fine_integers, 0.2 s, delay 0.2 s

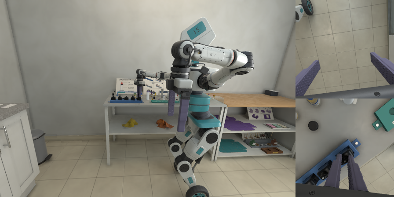R 487 -379 77, 0 0 -100, -68 74 0, 15. L 386 600 244, 0 0 -100, 0 100 0, 128. Base. Camera 549 1080 469, -10 -96 -28, -99 10 4
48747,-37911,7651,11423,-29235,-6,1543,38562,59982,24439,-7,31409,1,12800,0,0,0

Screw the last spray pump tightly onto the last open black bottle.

48767,-37915,7564,11283,-29277,-18,3231,38584,59974,24434,-7,31412,3,12800,4,2,0
